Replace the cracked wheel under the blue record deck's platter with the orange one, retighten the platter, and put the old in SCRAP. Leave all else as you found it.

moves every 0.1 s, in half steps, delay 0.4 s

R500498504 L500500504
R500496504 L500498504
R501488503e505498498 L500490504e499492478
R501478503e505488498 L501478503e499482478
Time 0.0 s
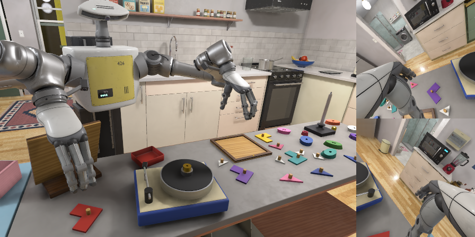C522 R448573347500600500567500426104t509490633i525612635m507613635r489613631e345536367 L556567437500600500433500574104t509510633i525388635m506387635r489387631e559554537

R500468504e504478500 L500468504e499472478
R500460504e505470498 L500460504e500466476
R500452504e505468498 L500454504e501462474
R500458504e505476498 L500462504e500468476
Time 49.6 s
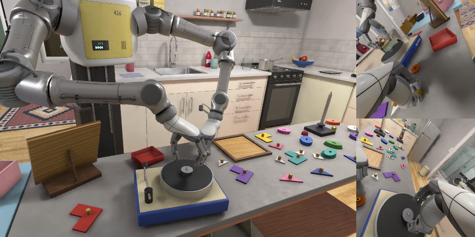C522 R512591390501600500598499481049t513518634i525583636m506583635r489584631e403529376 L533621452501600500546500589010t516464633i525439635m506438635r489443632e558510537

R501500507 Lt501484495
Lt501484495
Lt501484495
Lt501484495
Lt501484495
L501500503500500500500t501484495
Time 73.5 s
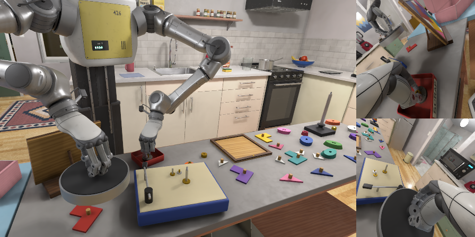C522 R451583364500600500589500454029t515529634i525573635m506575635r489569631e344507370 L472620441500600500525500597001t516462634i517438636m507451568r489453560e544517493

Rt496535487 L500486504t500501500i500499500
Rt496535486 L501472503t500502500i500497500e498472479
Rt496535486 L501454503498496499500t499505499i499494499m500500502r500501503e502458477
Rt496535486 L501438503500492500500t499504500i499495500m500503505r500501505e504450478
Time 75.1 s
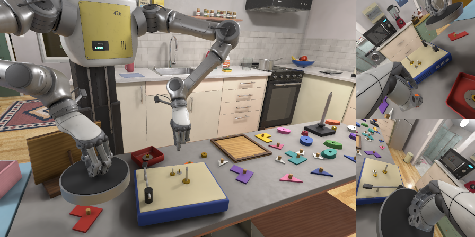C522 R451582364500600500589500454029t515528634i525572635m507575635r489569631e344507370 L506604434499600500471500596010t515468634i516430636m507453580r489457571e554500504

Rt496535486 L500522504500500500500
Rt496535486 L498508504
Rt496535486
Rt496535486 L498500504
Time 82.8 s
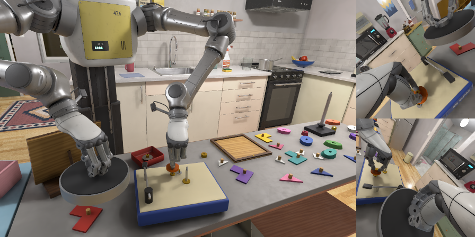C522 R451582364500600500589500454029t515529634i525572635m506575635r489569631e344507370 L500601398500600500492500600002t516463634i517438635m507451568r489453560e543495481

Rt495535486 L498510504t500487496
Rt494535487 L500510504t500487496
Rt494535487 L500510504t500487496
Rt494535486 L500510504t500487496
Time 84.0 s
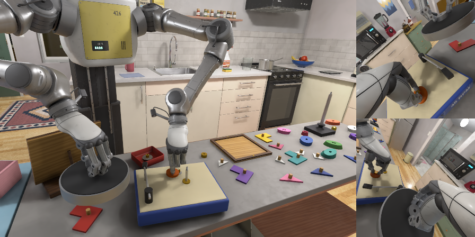C522 R451582364500600500589500454029t515529634i525572635m506575635r489569631e344507370 L500606398500600499492501600002t516463634i517438635m507451568r489453560e542501481

Rt494535486
Rt494535486 L500496504t500501500i500499500
Rt494535486 L500482504500502500500t500501500e487480476
Rt494535486 L500462504500500500500t499504500i499496500
Rt494535486 L500440504501496498500t499506499i499492499m500502504r500502505
R505498509t494535486 L502430510501490498500t499504500i499493500m500503505
R514498513t494535486 L512434523500486500500m500500506r500501506e498440490
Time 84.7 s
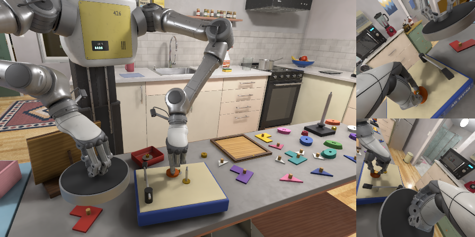C522 R451583363500600500589500454029t515529634i525572635m506575635r489569631e344507370 L500606398500600500491500600005t516465634i517437636m507451568r489453560e542500481

R529496518499496502500t494535486 L523454541502486501500m500500504r500501506
R546494525499492502500t494535486 L541478565502484501500m500500503r500501505
R560494532498492499500t494535486 L552494583500482500500m500500502r500501504
R575494539498490499500t494535486 L555500591500482500500m500500502e528500555
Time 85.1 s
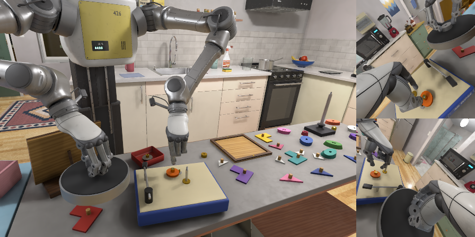C522 R451583364500600500589500454029t515529634i525572635m506575635r489569631e345507370 L500594399500600499488501599012t515470634i516430635m507453571r489455564e543489481

R586492544500488500500t494535486 L554502593502482501500m500500502e527496556
R591492546500486500500t494535486 L555502591503484499500m500500502e525496560
R593494547500486500500t494535486 L555502591501484498500m500500502e524496564
R593494547500488500500t494535486 L554502593500482500500m500500502e519500568
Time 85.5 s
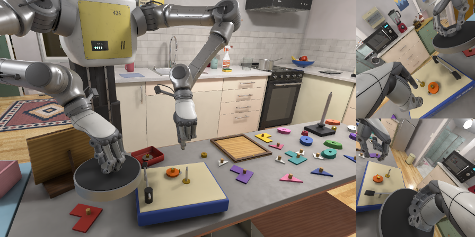C522 R460582368500600500590500457029t515529634i525572635m506575635r489569631e353511368 L508587411500600499475501597013t515470634i516428636m507454575r489456570e550483492

R593492547498488499500t494535486 L553508590500482500500m500500502e519518579
R593492547498486499500t494535486 L550518587502484501500m499499502e514526575
R589492545498486499500t494535486 L544536573502486501500e505532551
R578494540501488498500t494535486 L530564549500490500500e500550515
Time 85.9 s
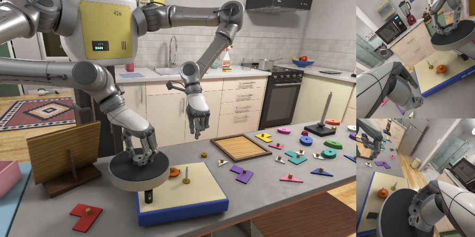C522 R480581376499600500594501466029t515529634i525572635m506575635r489569631e372516367 L521587430500600500463501593013t515470634i516428636m507454577r489456571e557482510

R563502531501492498500t494535486 L516582527e496562489
R545512523501494498500t494535486 L503584512500498500500e492568474
R528516515499496497500t494535486 L500570504e491558472
R510520511498498499500t494535486 L498550504e491544472
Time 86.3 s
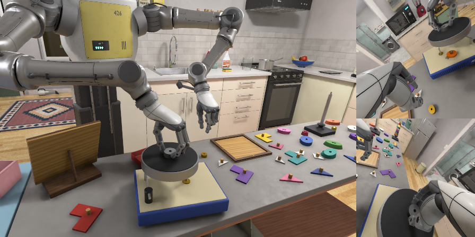C522 R501580386499600499597501476029t515529634i525572635m506575635r489569631e393518369 L532591448500600500451500587013t515470634i516428636m507453580r489456571e561486530

R499516506t494535486 L498528504
Rt494535486 L498512504
Rt494535486
Rt494535486
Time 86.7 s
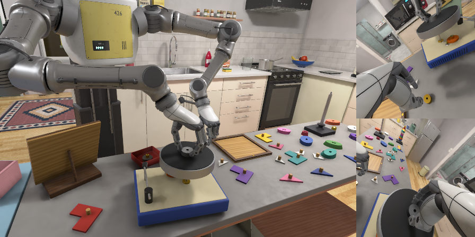C522 R512583390500600500598500481029t515529634i525572635m506575635r489569631e404521372 L534608451500600500449500586013t515470634i516428636m506453580r489456571e560500530

Rt494535486
Rt494535486 Li500499500m500500501
Rt494535486 L500500504t499508502i500489502m500500509r500501504
Rt494535486 Lt496522502i501476502m499487535r499502523
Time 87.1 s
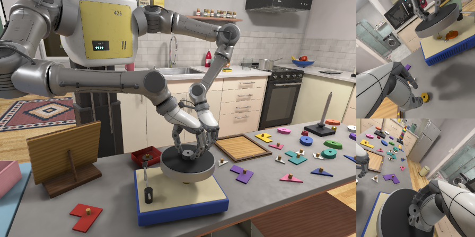C522 R512585391500600500598500482029t515529634i525572635m506575635r489569631e404522373 L534612451500600500449500586013t515470634i516428636m506453580r489456571e559503530

Rt494535486 Lt495533500i504467500m498465550r498476552
Rt494535486 Lt495532497i507472498m499441544r498447556
Rt494535486 Li506482496m501451521r500433536
Rt494535486 Li505493498m502471504r501456510
Rt494535486 Lm501485499r501480499
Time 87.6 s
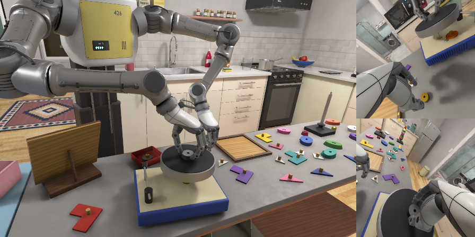C522 R512585391500600500598500482029t515529634i525572635m506575635r489569631e404522373 L534612451500600500449500586037t513484637i517411638m506450603r489459585e559503530

Rt494535486m501487495 Lr501490498
Rt494535486 Lm500495500r500493499
R500498504t494535486 Lt501495500i500499499m500507500r500502499
R500500504502500501500t494535486 Lt501492500i500502499m500511500r500509500
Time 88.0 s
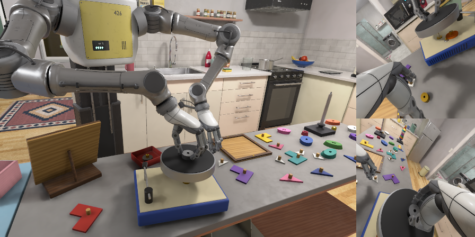C522 R512585391500600500598500482029t515529634i525572635m506575635r489569631e404522373 L534612451500600500449500586100t509510633i524392636m506394635r488395633e559503530

R500502504504500502500t494535486 Lt502489500i500505499m500513500r500512500
R500504504t494535486 Lt502489501i500506499m500511501r500511500
R498508504t494535486 L500502504t502489500i500507499m500511500r500511500
R498510504t494535486 L500506504t502489501i500509500m500511500r500511500
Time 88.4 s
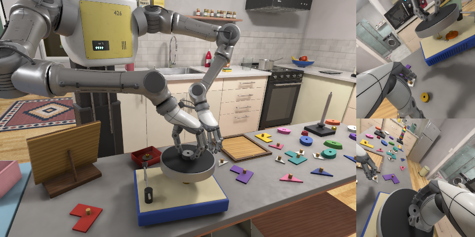C522 R512585391500600500598500482029t515528634i526572635m508575635r489569631e404522373 L534612451500600500449500586098t509507633i524393637m506392635r489391631e559503530

R500510504t494535486 L501508503t502489500i500510500m500511500r500511500
R499508506t494535486 L499508502t502489500i500511500m500511500r500511500
R497508505t494535486 L498508504t502491500i500511500m500511500r500511500
R498510504t494535486 L500508504t501491500i500511500m500505500r500505500
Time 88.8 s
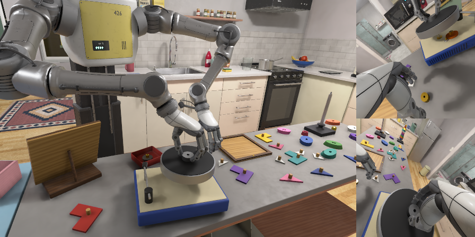C522 R512587390499600501598501482029t515528634i526572635m508575635r489569631e404523373 L534612452500600500449500586077t511495634i524400636m506405636r489403631e559503530

R498510504t494535486 L501508503t501493500i500511500m500505500r500505500
R498508504t494535486 L501508503t500498500i500502500m500502500r500503500
R500508504t494535486 L500508504t500502500i500501500m500501500r500501500
R499508506t494535486 L500508504t500499500i500502500m500501500r500502500
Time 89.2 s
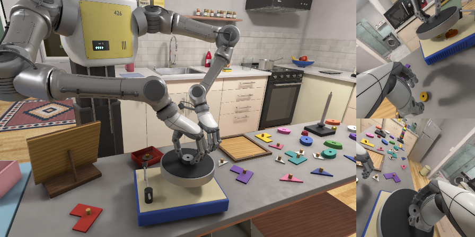C522 R512589390499600501598501482029t515528634i526572635m508575635r489569631e404524374 L534614452500600500449500586048t513481634i524414635m506420635r489419631e559504530

R499508506t494535486m499487495 L498508504r500501500
R500510504t494535486 L498506504t501492499i500505499m500502499
R500510504t494535486 L501508503t500499500i500501500m501500500
R499508506t494535486 L501510503
